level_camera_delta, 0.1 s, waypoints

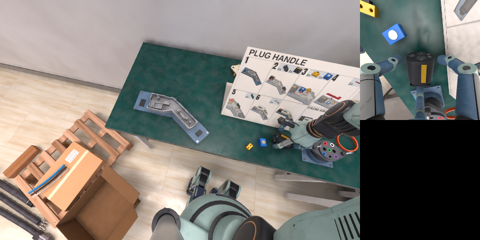R 447 605 142, 0 100 0, 87 0 49, 82, tips 0 -50 146, 42 24 146, -42 24 146. Base. Camera 642, 0 93 36, 100 0 0

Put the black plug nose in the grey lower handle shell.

R500500500500499500480t500512500i489494500m511494500 B500500500
